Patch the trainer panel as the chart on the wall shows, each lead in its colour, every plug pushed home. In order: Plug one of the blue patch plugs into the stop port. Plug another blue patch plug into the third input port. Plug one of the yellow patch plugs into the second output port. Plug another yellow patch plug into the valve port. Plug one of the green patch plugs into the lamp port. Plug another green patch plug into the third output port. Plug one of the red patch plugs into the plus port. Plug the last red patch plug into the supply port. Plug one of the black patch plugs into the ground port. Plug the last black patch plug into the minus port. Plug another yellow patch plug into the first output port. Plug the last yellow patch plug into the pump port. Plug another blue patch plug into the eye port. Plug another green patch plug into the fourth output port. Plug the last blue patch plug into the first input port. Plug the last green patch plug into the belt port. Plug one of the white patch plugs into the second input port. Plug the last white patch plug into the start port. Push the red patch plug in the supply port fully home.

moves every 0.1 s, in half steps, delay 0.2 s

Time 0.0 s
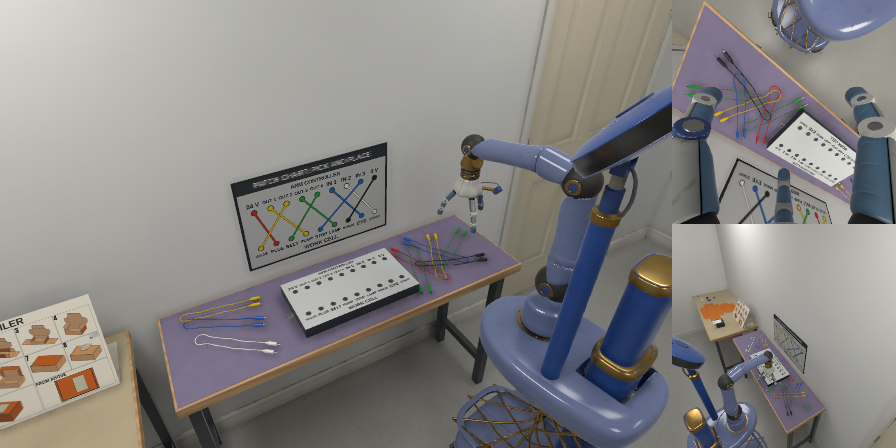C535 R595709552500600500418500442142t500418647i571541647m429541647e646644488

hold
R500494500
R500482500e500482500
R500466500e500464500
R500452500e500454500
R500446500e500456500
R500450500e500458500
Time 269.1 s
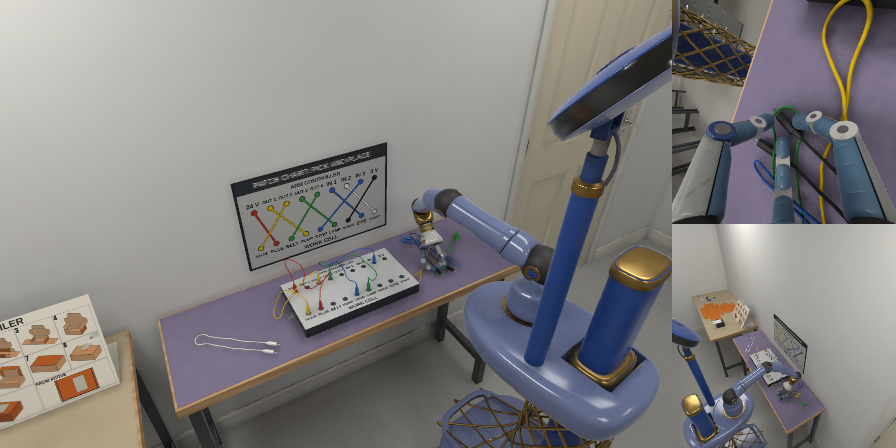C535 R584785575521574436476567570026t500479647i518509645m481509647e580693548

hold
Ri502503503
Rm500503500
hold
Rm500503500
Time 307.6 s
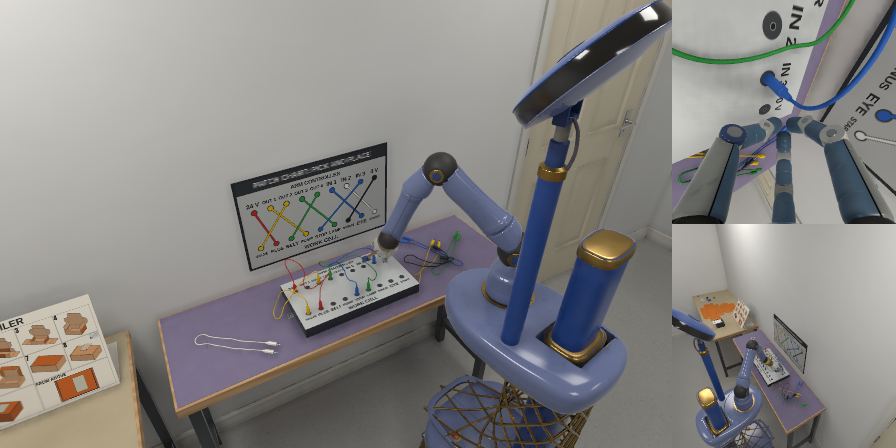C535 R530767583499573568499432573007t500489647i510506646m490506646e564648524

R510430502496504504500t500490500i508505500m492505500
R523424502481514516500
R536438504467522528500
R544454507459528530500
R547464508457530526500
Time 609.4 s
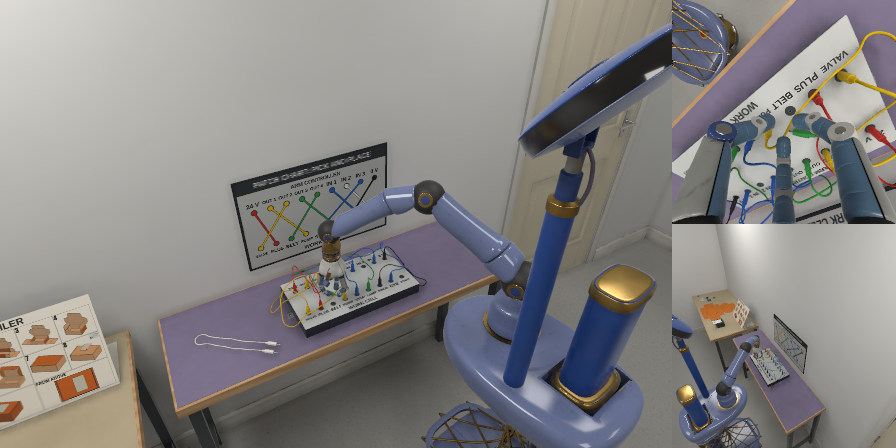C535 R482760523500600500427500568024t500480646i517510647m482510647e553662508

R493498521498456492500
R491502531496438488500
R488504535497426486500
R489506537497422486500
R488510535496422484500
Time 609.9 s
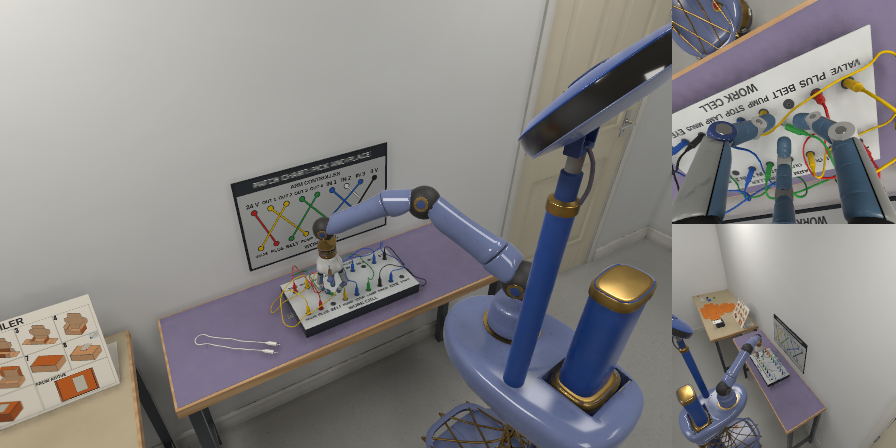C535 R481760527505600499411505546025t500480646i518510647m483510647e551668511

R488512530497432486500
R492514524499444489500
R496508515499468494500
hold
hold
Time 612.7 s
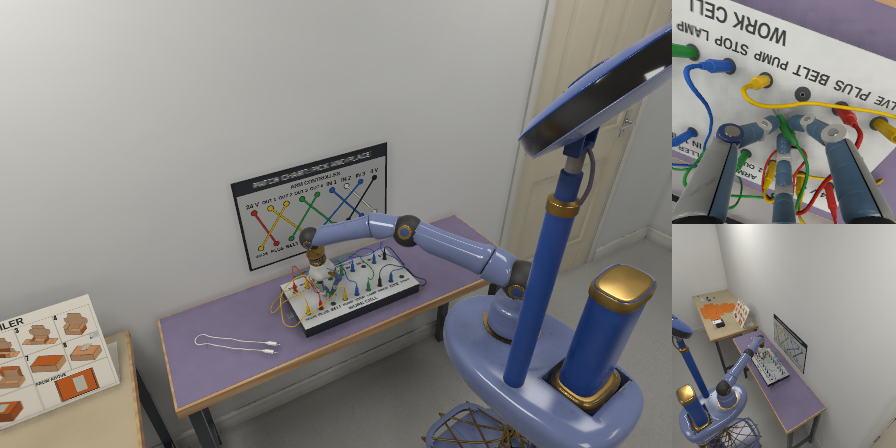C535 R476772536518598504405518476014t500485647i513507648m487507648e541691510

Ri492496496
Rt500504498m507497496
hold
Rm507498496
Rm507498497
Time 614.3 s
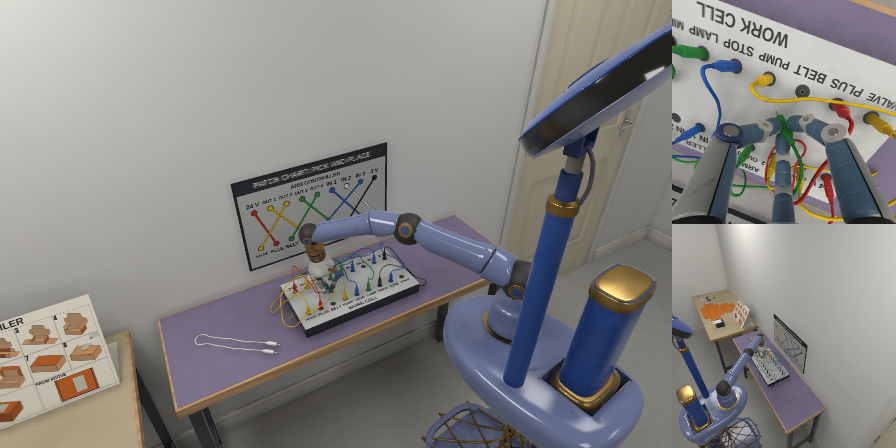C535 R476768536518598504405518476010t500488645i512505646m488505646e541689509

R502486499503512510500
R504474498506526521500
R507466496511540535500e557394525
R506470490513552545500
R508476480516560550500
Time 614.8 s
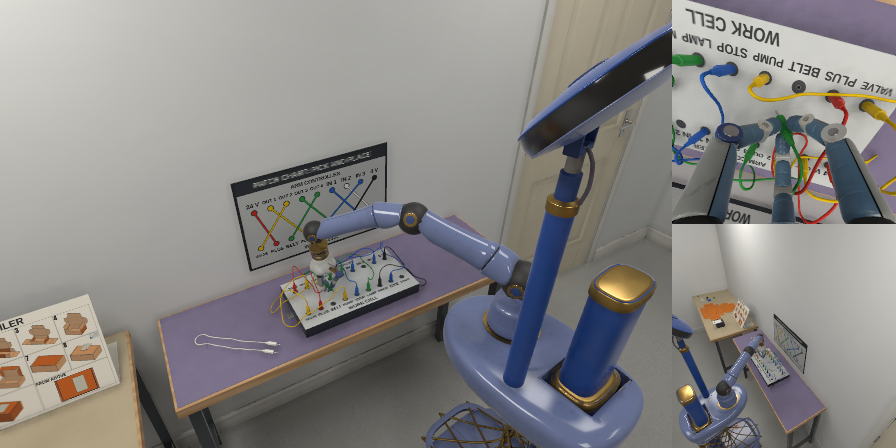C535 R476765536508599506401509488010t500488645i512505646m488505646e545681511

R511484472516562550500
R513494469515560548500
R513504469513554545500
R512510474509540536500
R507514479505526524500
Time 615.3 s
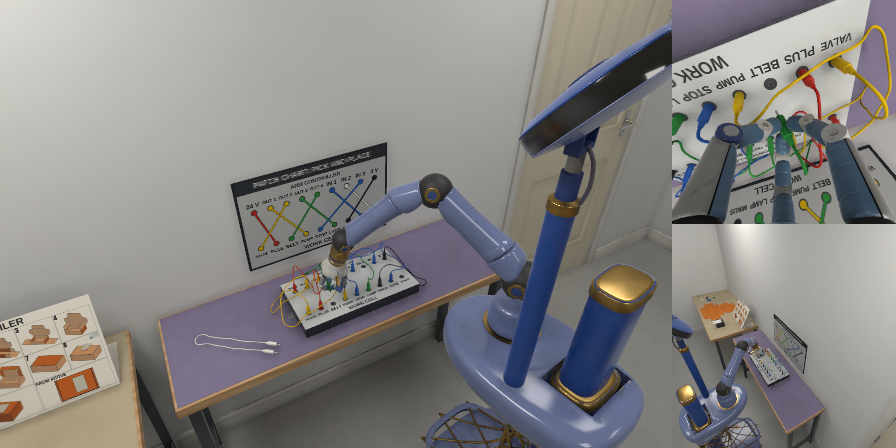C535 R478761531474593526414465538010t500488645i512505646m488505646e557654503

R504518487504514512500
R504520491
R504518494
R504514494
hold
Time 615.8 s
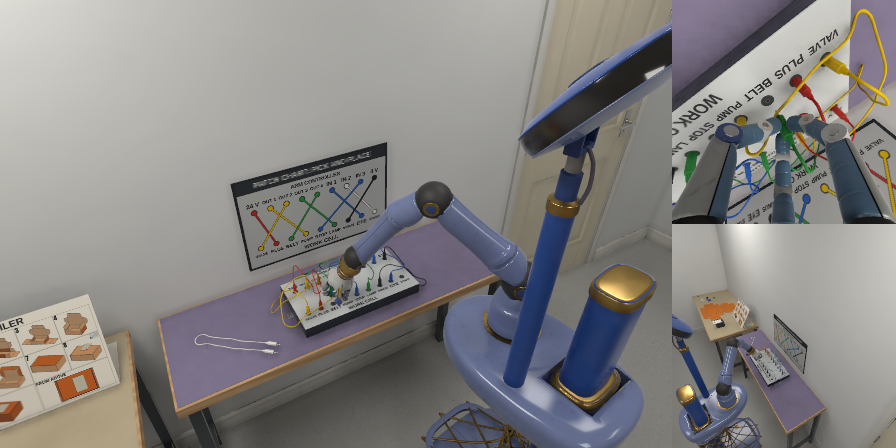C535 R480766527465587534428452550010t500488645i512505646m488505646e552650486

hold
hold
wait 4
R504504498
R506510495
R506510495
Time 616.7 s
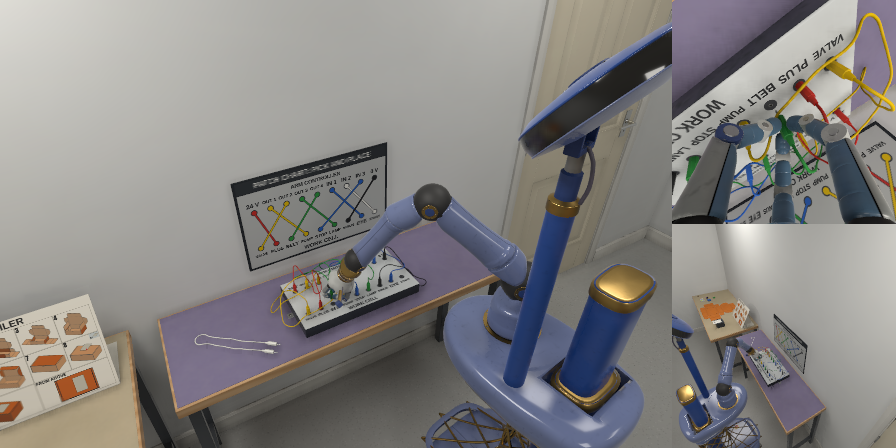C535 R480767526466587535428452549010t500488645i512505646m488505646e551651484

R504508498
R500508500
R500508500
R500506500
R500506500
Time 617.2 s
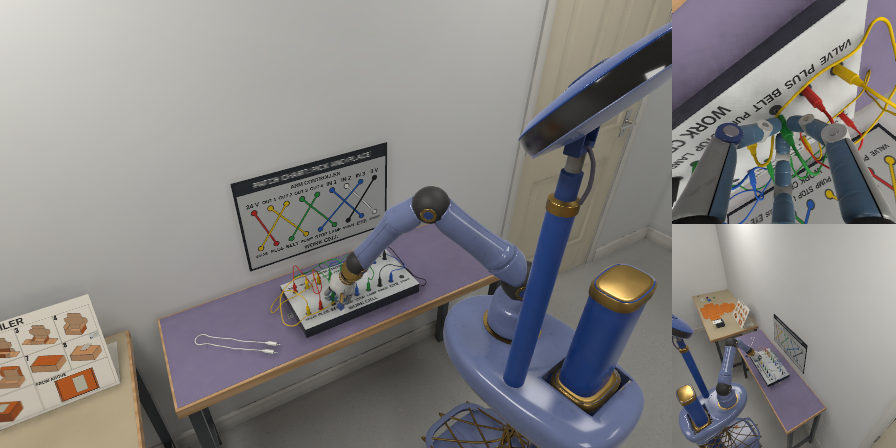C535 R481769525466587535428452549010t500488645i512505646m488505646e549652482

hold
hold
hold
hold
hold
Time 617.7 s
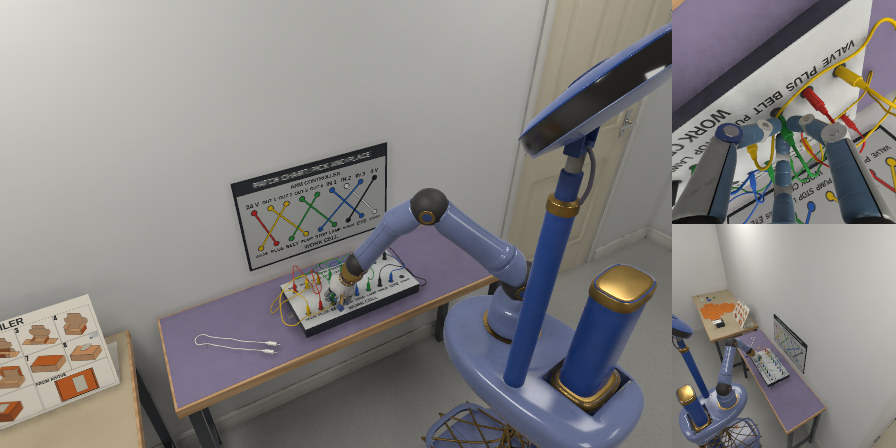C535 R481770525466587535428452549009t500488645i512506646m488505646e549653482

hold
R500504500t500505498i489495494m511496494
R500506500i488494494m511495494
R500508500
R500508500
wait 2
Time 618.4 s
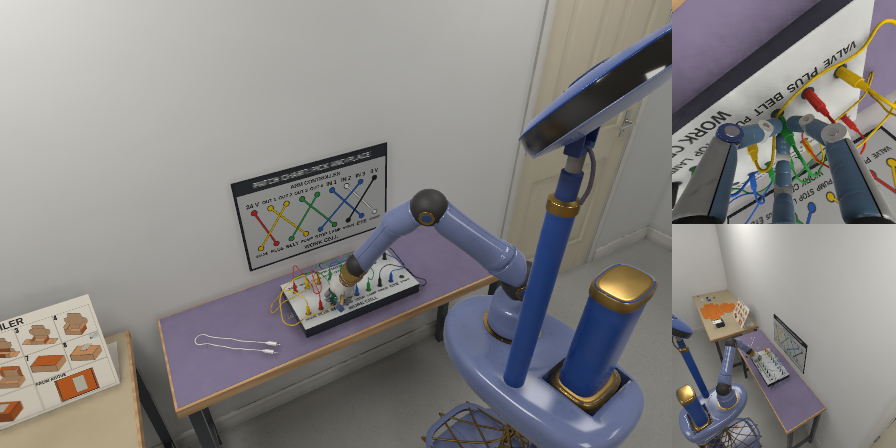C535 R481771525466587535428452549008t500489644i512505646m488505646e548653481

hold
Rt500501499i492497495m507497496
Rt500496501i500501499m500502499
Rt500492502i505504500m495504501
Rt500491502i506504501m495505501
Ri506504501m495504501
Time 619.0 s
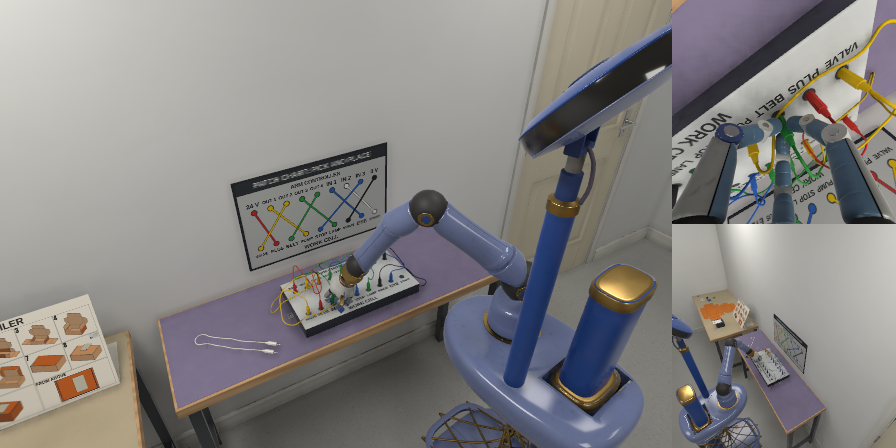C535 R481772525466587535428452549009t500489644i512506646m488505646e548653481

R499500503499500498500t500498501i503502501m498502501
R497496504487506488500i500501500
R494488505474512479500i499500500e531510612
R494480510466514472500e529526611
R493480504462514470500e514544591
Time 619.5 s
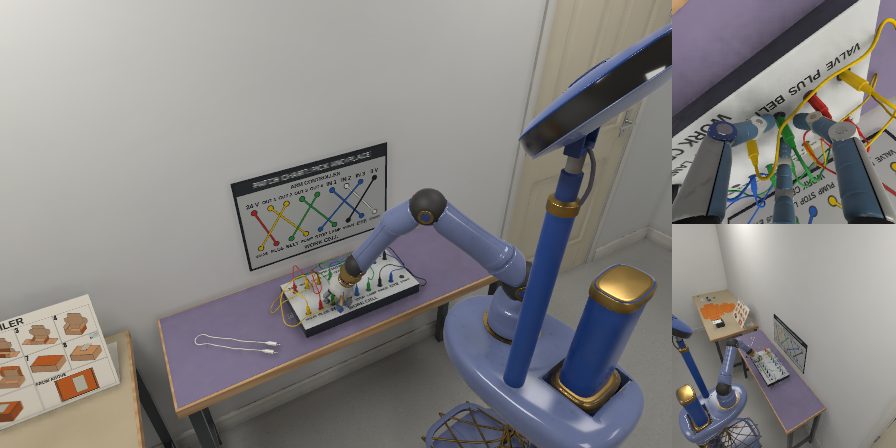C535 R481772525469589533427456552025t500480647i518510647m482510647e549654487

R493482504464514473500
R495486503469512478500
R496490502476508483500
R498494501485506487500
hold
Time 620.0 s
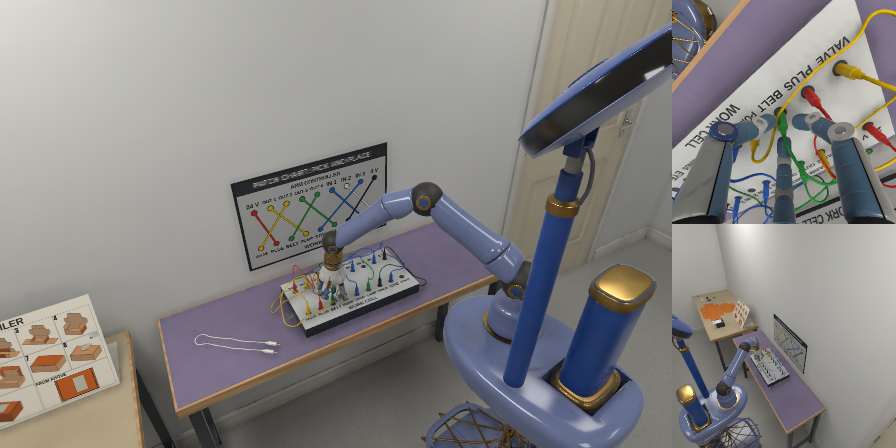C535 R480768526492599509428488568024t500480647i517510647m483510647e552664507

hold
hold
hold
hold
R500496500t500506500i496498500m505497500
R501494502
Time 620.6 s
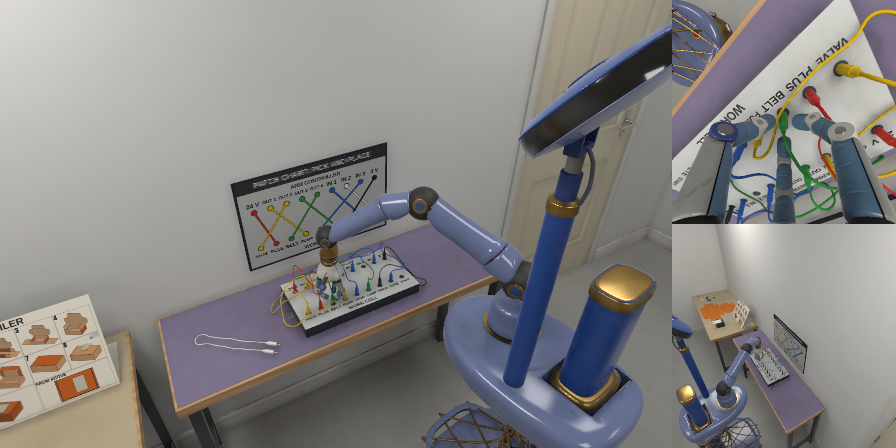C535 R479767526500600501430500571024t500480647i517510647m483510647e550667509

Rt500506500i496497500m505497500
Rt500506500i496497500m505496500
R500500500t500506500i496497500m505497500
Rt500506500i495498500m506497500
R500502500t500506500i495498500m506497499
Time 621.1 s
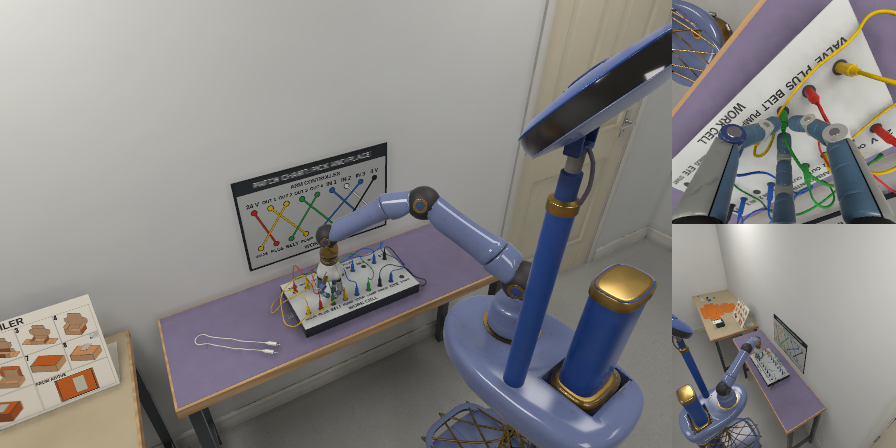C535 R480766526500600501430499571009t500489647i512507647m489507647e551667509

Rt500500499i495497500m502499499
R500504500t500505497i495497497m506496496
R500508500t500510494i489493492m513492491
R502512499t500516491i482490487m520488487
R502516499t500516492m520488487
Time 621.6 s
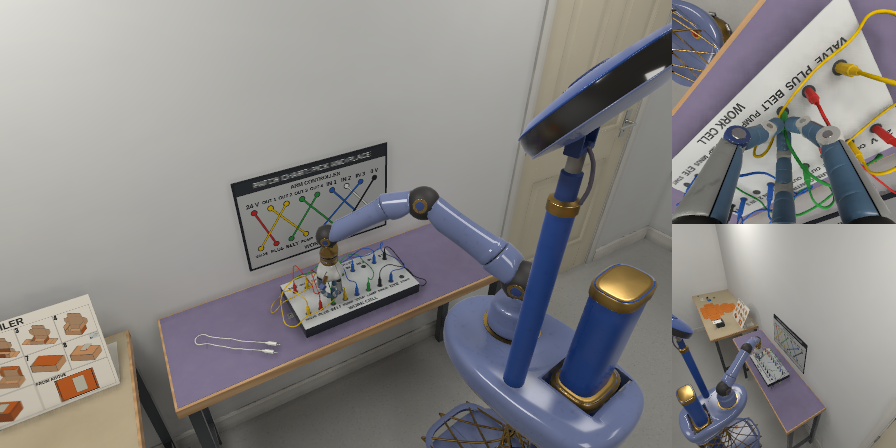C535 R479766526500600501430499571003t500491647i509505647m491505647e551667509

R500520500i482490488
R500524500t500515492
R500522500497500499500
hold
hold
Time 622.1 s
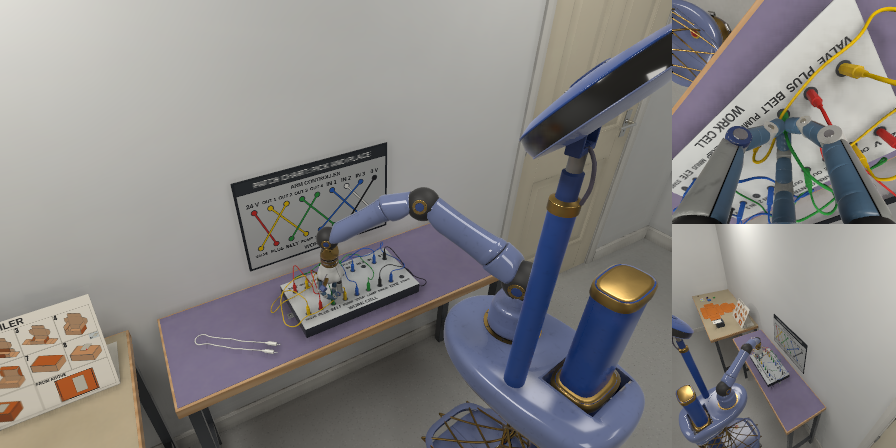C535 R480768526500600501430499571001t500493647i508504646m492504647e550668510

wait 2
R498510501t500513493i484492490m517490489
R498506501t500502497i494497496m506497495
R498504501t500490499i506504499m494504499
R500502500t500487500i510506500m490506500
R500496500t500486501i511507501m489507501
R500490500t500492501i507505502m492505501
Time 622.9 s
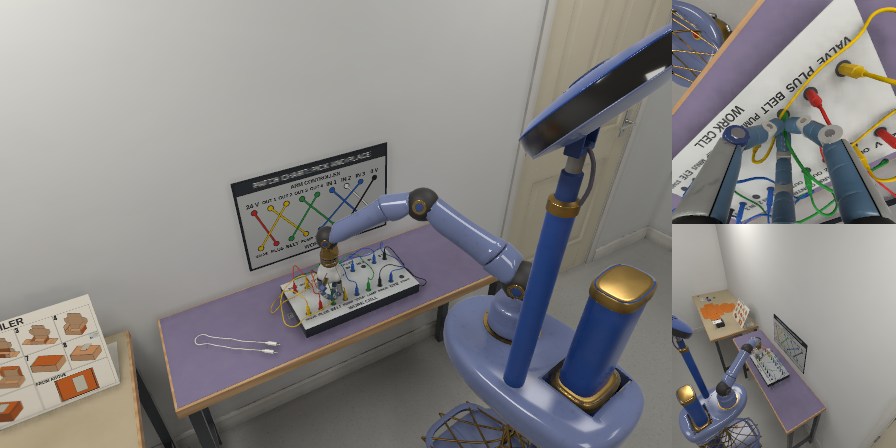C535 R480768526500600500430500571003t500491646i509504646m492504646e550669510

R500480500t500498500i504503501m497502500
R500470500
R502454499
R500442500i499500500
R500436500
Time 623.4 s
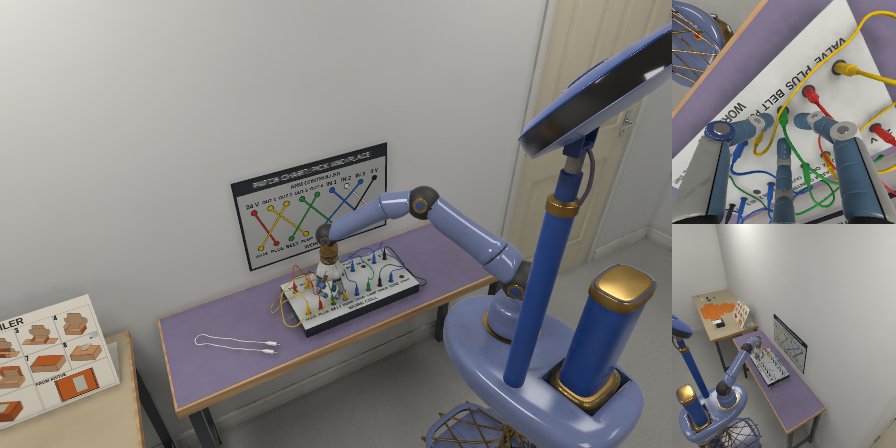C535 R480765526500600500430500571028t500478647i519511647m481511646e551667509

R500436500i499499500
R500442500
R500454500
R500474500
hold
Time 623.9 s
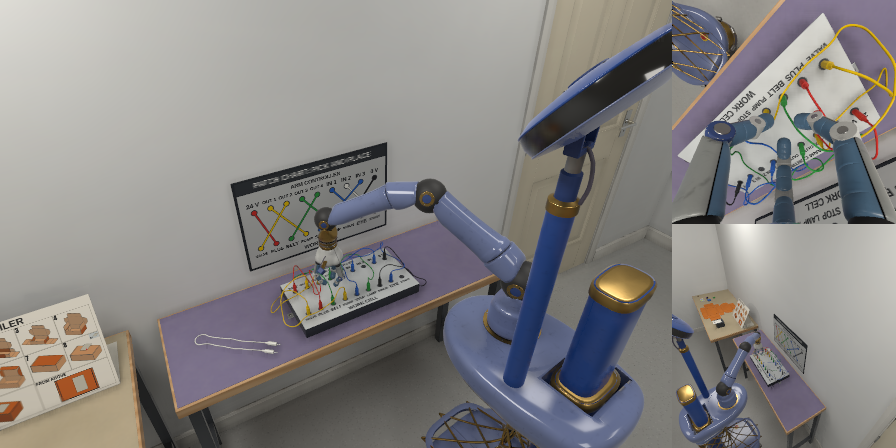C535 R480750526500600500430500571027t500478646i519511647m481511646e554660507

hold
hold
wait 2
B501503500
B502510500
B503517500
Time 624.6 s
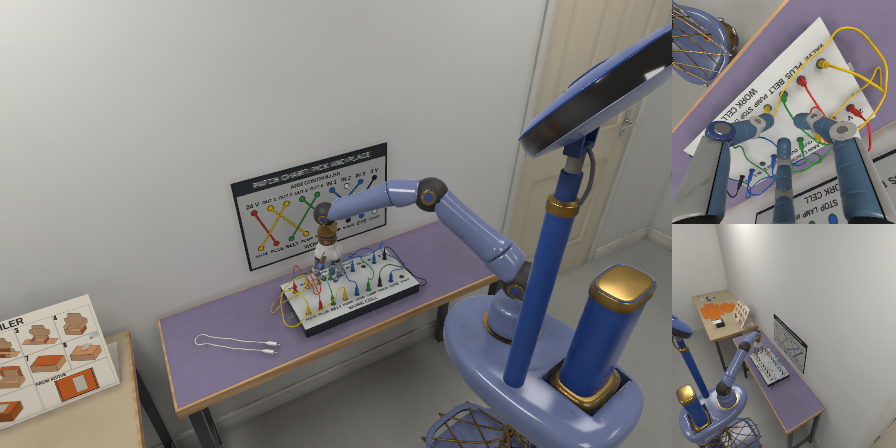C535 R480746526500600500430500571027t500478646i519511647m481511646e555659507

B505524500
B507530500
B508537500
B508543500
B509548500
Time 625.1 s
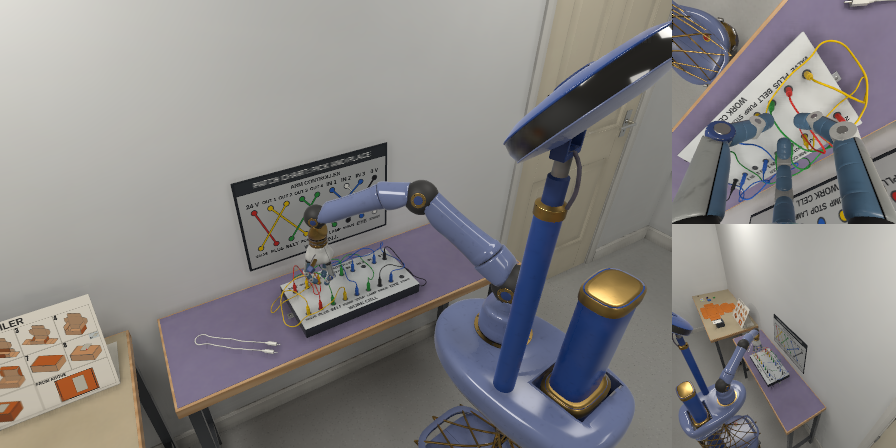C535 R470746522500600500430500571027t500478646i519511647m481511646e545659503

B511552500
B512555500
B512558500
B512559500
B512560500
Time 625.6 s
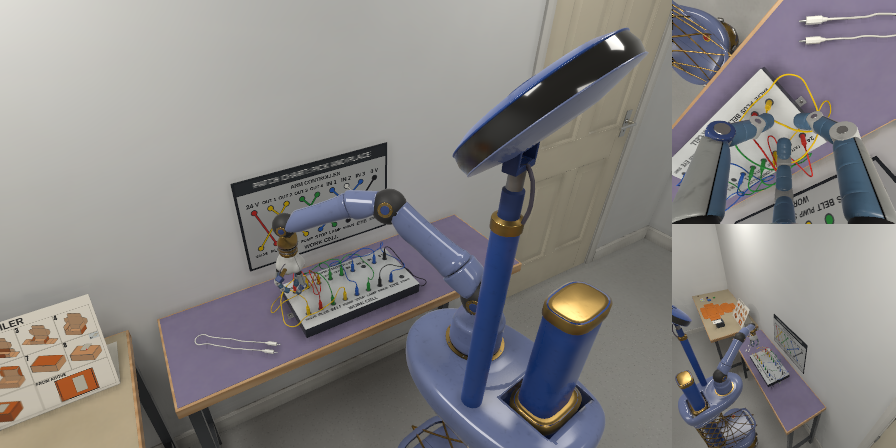C535 R449746513500600500430500571027t500478646i519511647m481511646e521659493

B512560500
B512560500
B512557501
B511555500
B510551500
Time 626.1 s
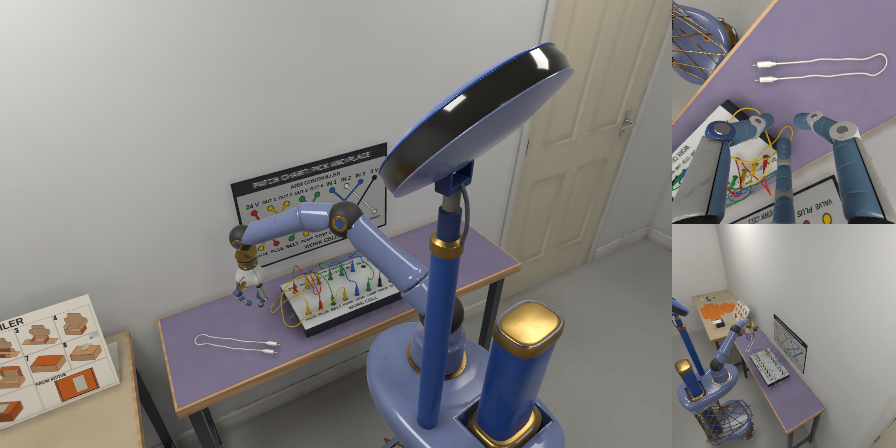C535 R420746501500600500430500571027t500478646i519511647m481511646e492659481

B509546500
B509541500
B508536500
B506529500
B504522500
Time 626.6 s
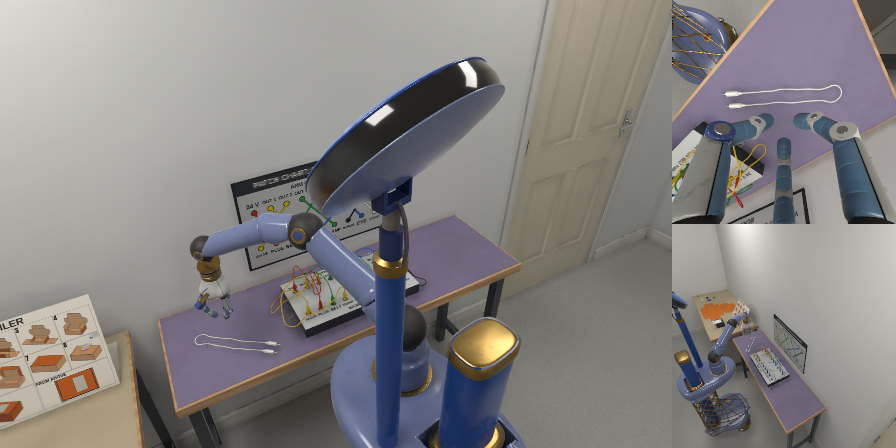C535 R392746490500600500430500571027t500478646i519511647m481511646e468659471

B503515500
B502508500
hold
hold
hold
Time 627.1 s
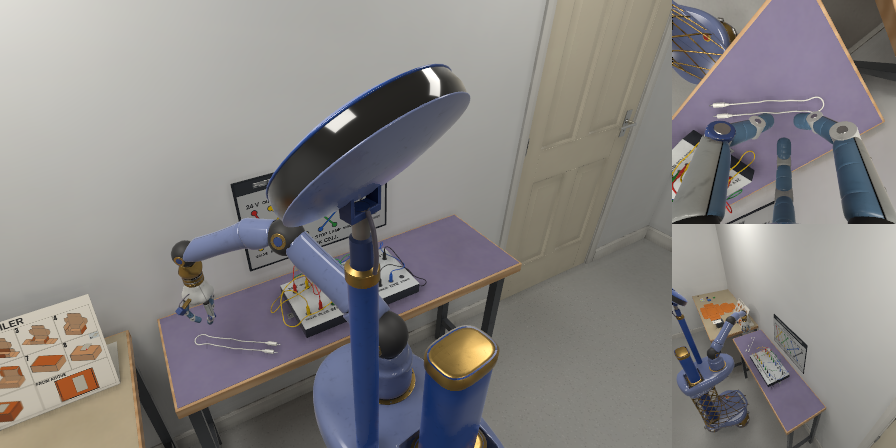C535 R382746486500600500430500571027t500478646i519511647m481511646e458659467

hold
R519510502496486484500
R540518504494472470500
R549518504489466461500
R549512504487464457500
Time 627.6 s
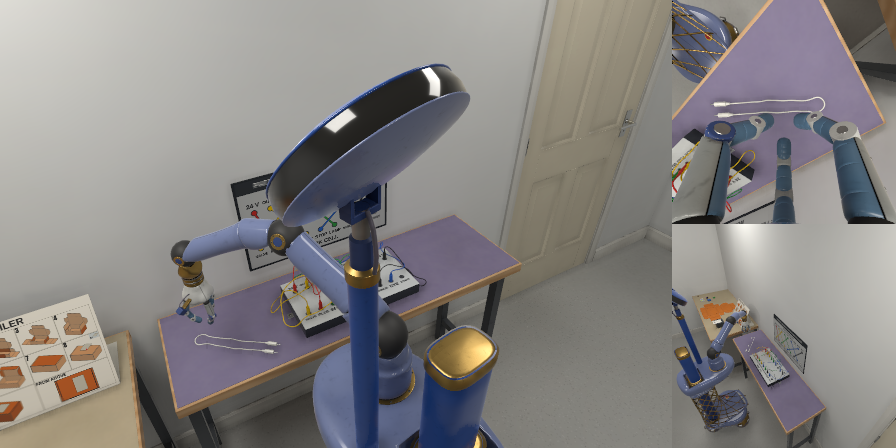C535 R384746486504600499427504568027t500478646i519511647m481511646e457660467

R549508504485462456500
R549512504481464458500
R552524505478466457500
R551540504477466458500
R546572502476470461500
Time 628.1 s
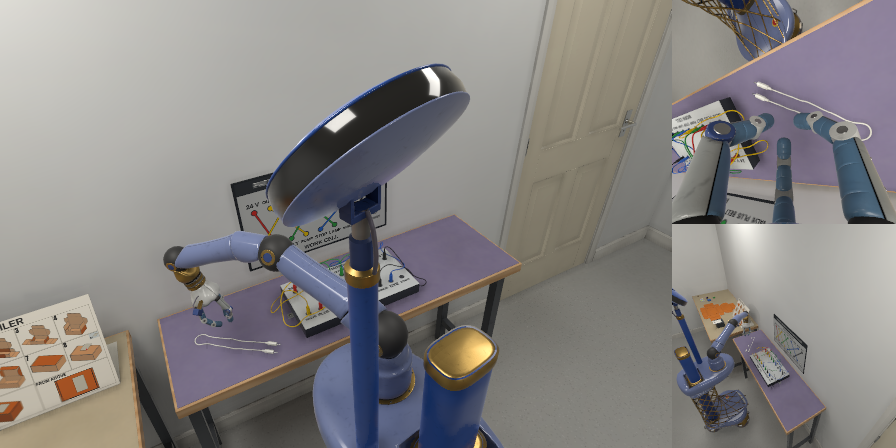C535 R398750487540592494417539539027t500478646i519511647m481511646e449674468

R542598499479476468500
R534598496487486478500
R523580497495494489500
R514558497
R508540498
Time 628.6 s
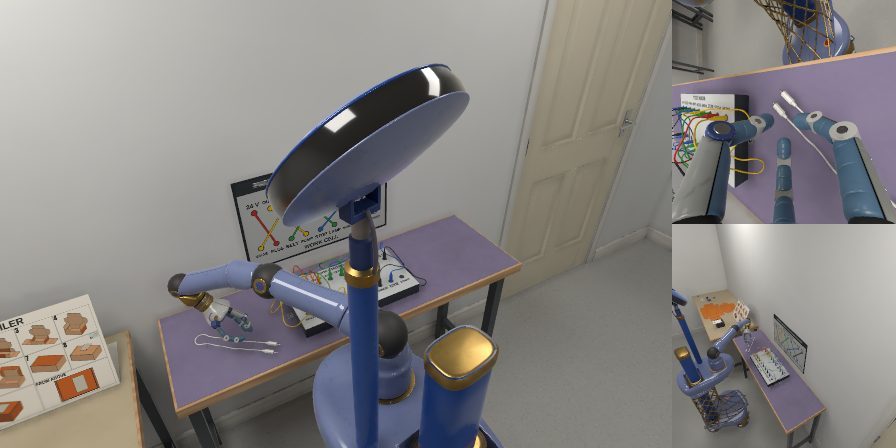C535 R409766487566575491426566512027t500478646i519511647m481511646e441698468

R504520500
hold
hold
hold
hold
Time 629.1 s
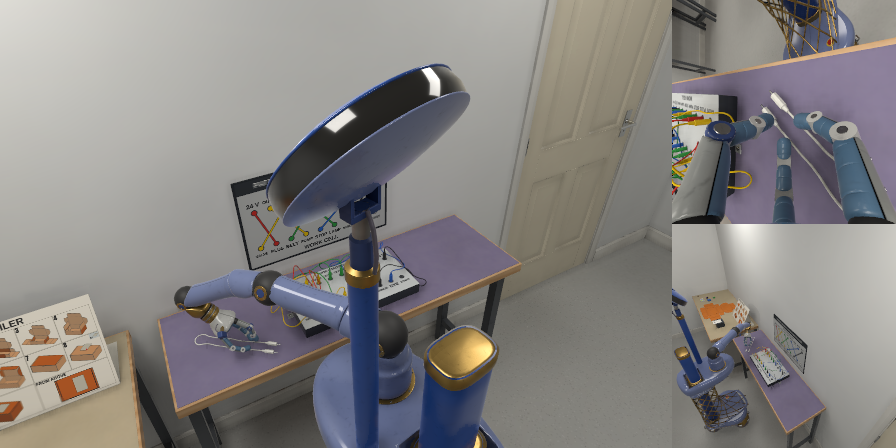C535 R412777487568573491428568510027t500478646i519511647m481511646e441702468

hold
hold
hold
R499500498
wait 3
R525506496500498500500
R549514491498496501500
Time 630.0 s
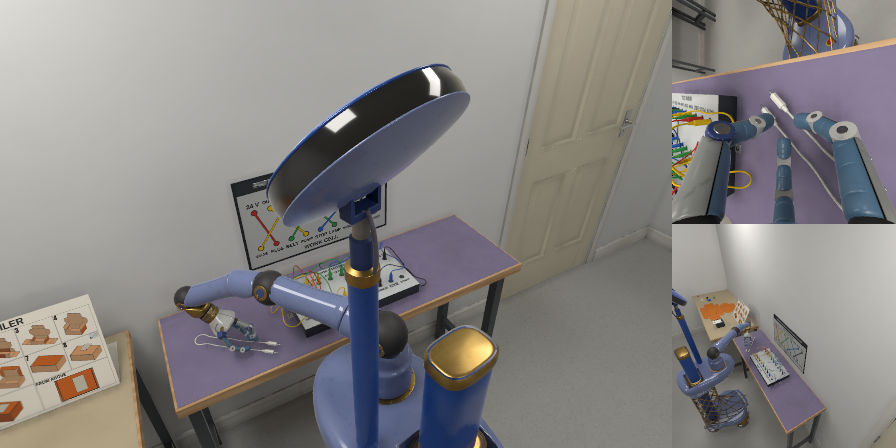C535 R412777487568573491427568510027t500478646i519511647m481511646e441702468

R555520490499496503500
R546526488
R530530492e513492518
R514526497
R504516500
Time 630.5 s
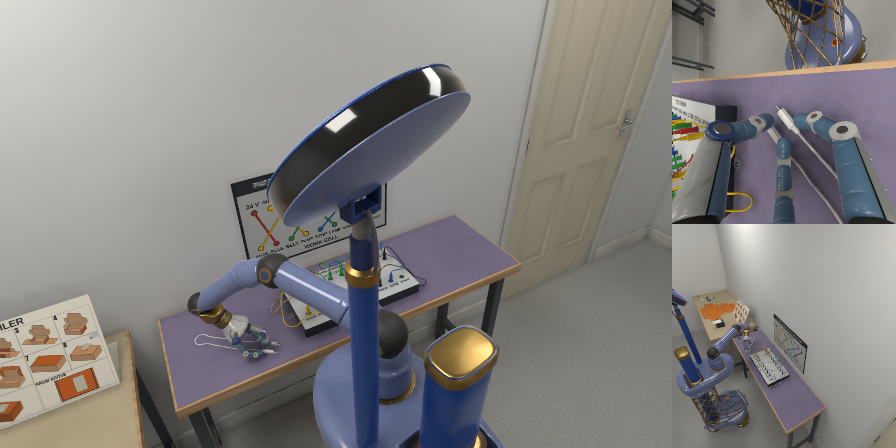C535 R422782485567574493427567508027t500478646i519511647m481511646e445691472

R502506499
hold
R503502501m501501501
Ri500502501
hold
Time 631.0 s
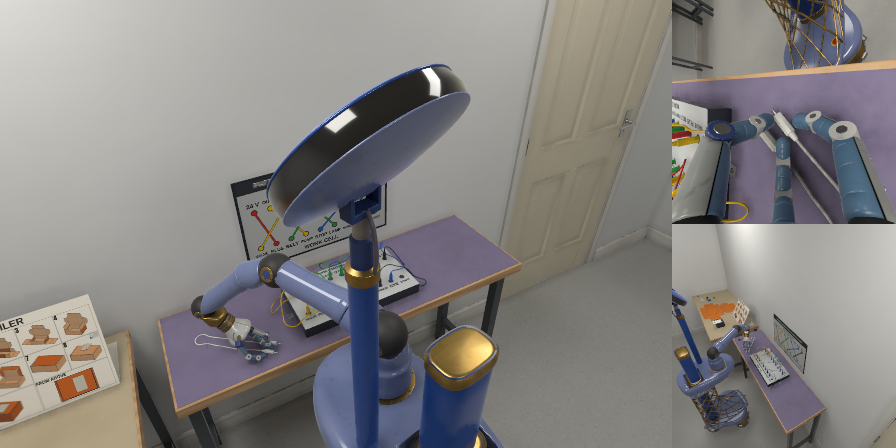C535 R423785485567574493426567508026t500478646i518509646m481510646e446692474

Ri500503501m500502501
hold
Rm500503501
Rt500502500i498501500m503500500
R504504500t500508500i495499500m504499500
R507506501t500510500m505498500
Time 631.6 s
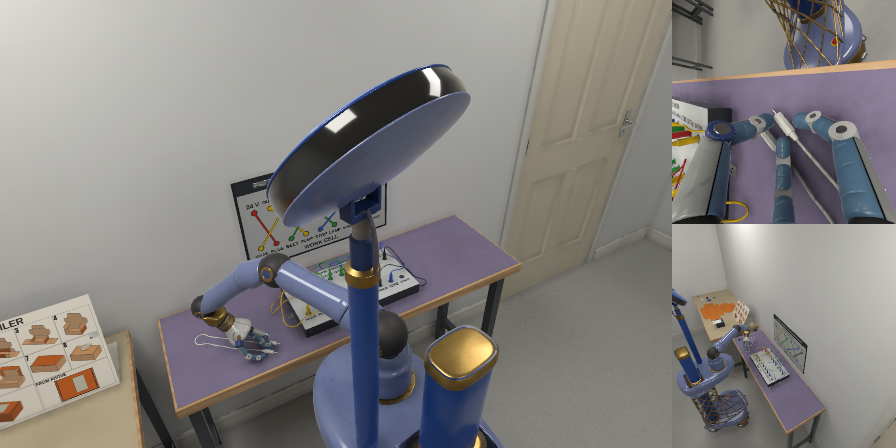C535 R423785485567574493426567508026t500478646i518509646m482510646e446692474

Rt500505500i496499500
R503506501t500504500i496499501m504499501
Rm504499500
Rt500502499i497500499m503500499
Rt500506497i493498496m508498496
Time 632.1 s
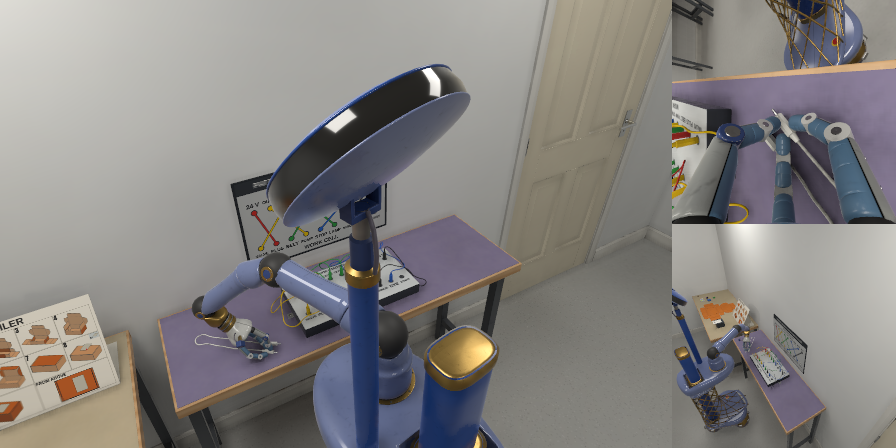C535 R424786485567574493426567508013t500487647i514506646m487506646e446692474

Rt500507497i492498496m509497496
hold
hold
hold
hold
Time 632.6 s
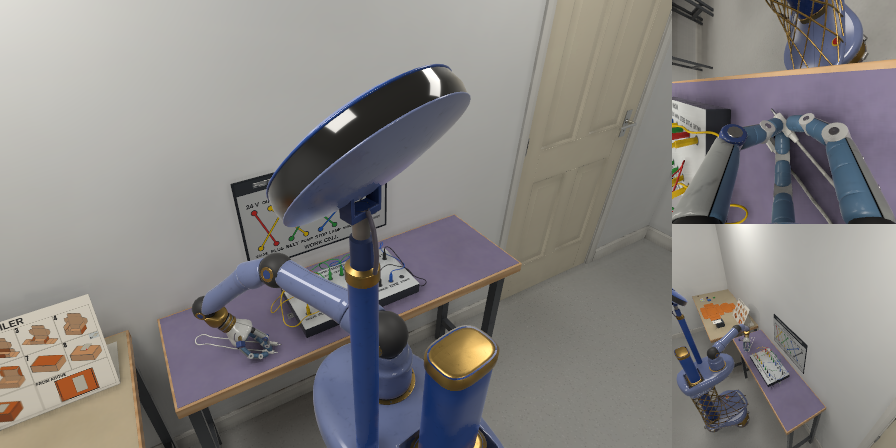C535 R424786485567574493427567508008t500490646i512505646m488505646e446692474

R502496499
R502486499
R501472502
R501460502i493498497
R500444500t500494503i499502502m500502502
R500434500m500503502
